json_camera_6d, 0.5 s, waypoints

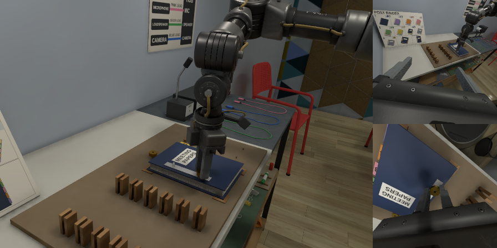R 39 114 676, -9 92 38, 31 39 -87, 24. L 90 96 83, -51 -1 86, 86 -5 50, 110. Base. Camera 419, 9 -92 -38
{"right": {"position": [0.039, 0.114, 0.676], "rotation": [0.946, -0.042, 0.320, 0.311, 0.390, -0.867], "gripper": 0.024}, "left": {"position": [0.090, 0.096, 0.083], "rotation": [-0.042, -0.999, -0.034, 0.862, -0.053, 0.504], "gripper": 0.110}, "base": [0.000, 0.000, 0.000]}

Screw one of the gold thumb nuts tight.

{"right": {"position": [0.039, 0.113, 0.676], "rotation": [0.983, 0.017, 0.185, 0.164, 0.392, -0.905], "gripper": 0.034}, "left": {"position": [0.090, 0.095, 0.083], "rotation": [-0.042, -0.999, -0.034, 0.862, -0.053, 0.505], "gripper": 0.110}, "base": [0.000, 0.000, 0.000]}
